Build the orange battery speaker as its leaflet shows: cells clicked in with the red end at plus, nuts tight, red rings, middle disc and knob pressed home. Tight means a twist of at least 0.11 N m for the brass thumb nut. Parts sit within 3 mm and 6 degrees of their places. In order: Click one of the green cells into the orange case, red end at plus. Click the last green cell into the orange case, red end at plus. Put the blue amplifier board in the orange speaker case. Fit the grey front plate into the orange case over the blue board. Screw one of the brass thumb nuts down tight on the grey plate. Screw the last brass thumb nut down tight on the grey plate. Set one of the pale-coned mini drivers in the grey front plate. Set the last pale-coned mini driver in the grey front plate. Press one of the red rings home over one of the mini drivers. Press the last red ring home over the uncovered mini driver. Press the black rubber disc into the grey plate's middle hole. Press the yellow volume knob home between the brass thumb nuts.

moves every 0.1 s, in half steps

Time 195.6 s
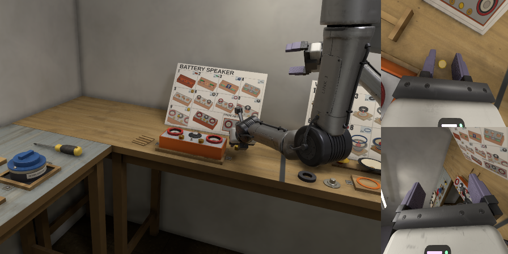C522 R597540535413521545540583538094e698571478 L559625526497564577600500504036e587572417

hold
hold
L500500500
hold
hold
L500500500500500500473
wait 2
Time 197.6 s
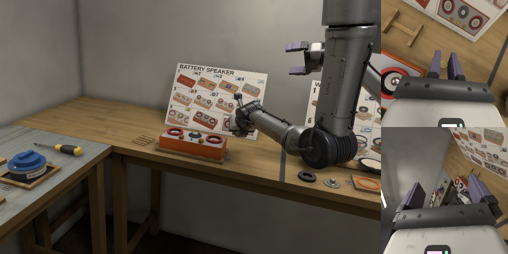C522 R597540535413521545540583538094e698571478 L555609524496564576600500506018e589572415

L420458464500492500500e489500488
L403474454500490500500e479500485
L395486448500490500500e455500475
L388490444500488500500e442500469
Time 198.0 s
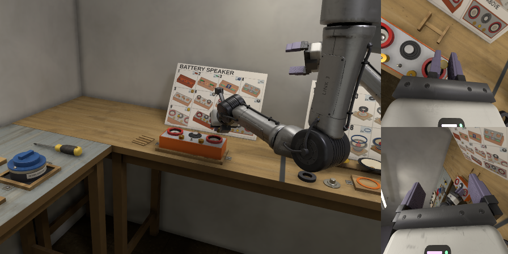C522 R597540535413521545540583538094e698571478 L534603514490564576599500513018e583572410

L388494447500488500500e441496471
L400498454500488500500e446494478
L425508465500492500500
L448514474500494500500
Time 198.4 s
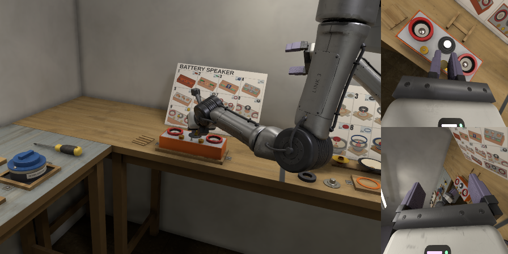C522 R597540535413521545540583538094e698571478 L514604505485564575598499520018e571571405

L473512485
hold
hold
hold
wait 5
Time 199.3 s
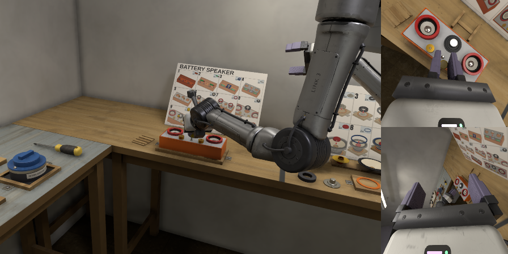C522 R597540535413521545540583538094e698571478 L512605504484564575598500521018e570571405

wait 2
L500502503
L499502507
L498502512
L498502512
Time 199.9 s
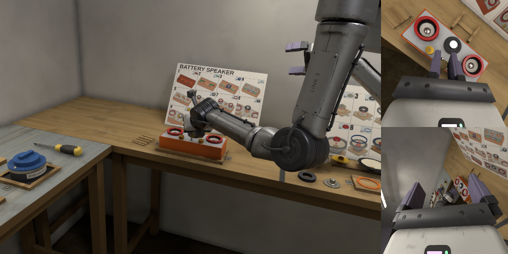C522 R597540535413521545540583538094e698571478 L512605505484564575598500521018e570571406

L497502510
L497502510
L498502512
L498502512
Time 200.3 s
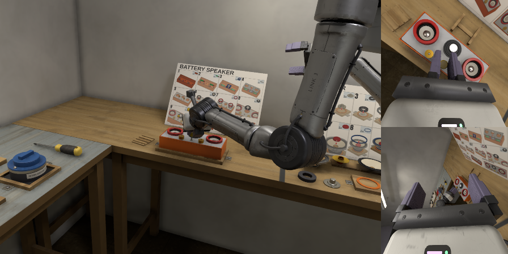C522 R597540535413521545540583538094e698571478 L512606508484564575598500521018e569571408

L498504509
L498508506
L500510503
L500510500
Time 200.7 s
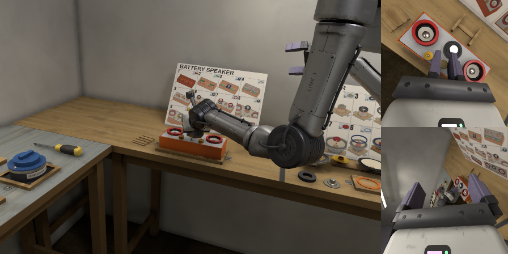C522 R597540535413521545540583538094e698571478 L511608509484564575598500521018e569571410

L500510500
L500512500
L501512498
L501510498
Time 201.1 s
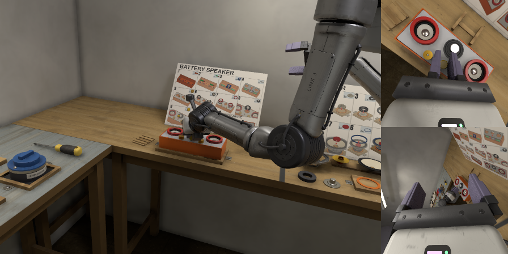C522 R597540535413521545540583538094e698571478 L511610509484564575598500521018e569571410

L501508498
L503510497
L503512497
hold
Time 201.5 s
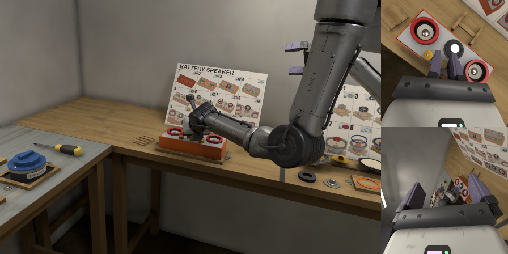C522 R597540536413521545540583538094e698571478 L511610509484564575598500521018e569571410

hold
L501504498497500500510
L501500498497500500509
L500498500500500500500
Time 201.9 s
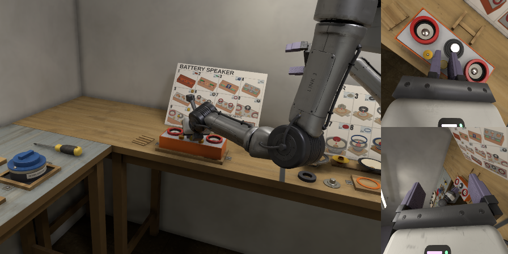C522 R597541535413521545540583538094e698571478 L512610509484564575598500521018e569571410

L500498500
hold
hold
hold
hold
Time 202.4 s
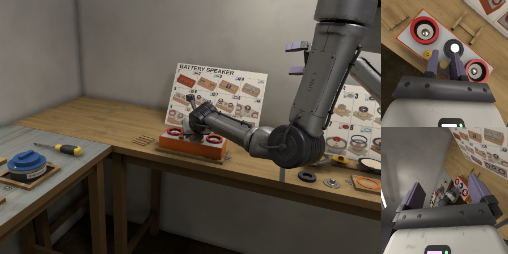C522 R597540535413521545540583538094e698571478 L512610509484564575598500521027e569571410

L500472500500500500533
L501444496e499500489
L504426477e502498473
L509420458e508498460
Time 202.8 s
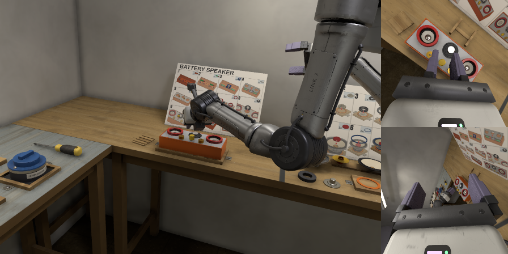C522 R597540536413521545540583538094e698571478 L512597506484564575598500521030e569571407

L510434454e508496460
L508454465e504496467
L504474483
L501492493
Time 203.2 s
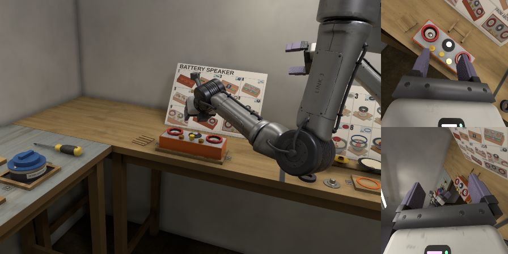C522 R597540535413521545540583538094e698571478 L514588499484564575598500521060e570570400

hold
L500500500
hold
hold
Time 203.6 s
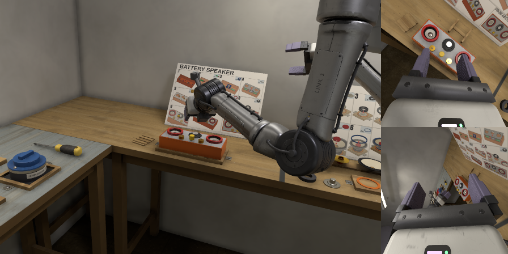C522 R597540535413521545540583538094e698571478 L514588499484564575598500521060e570570400

hold
hold
hold
hold
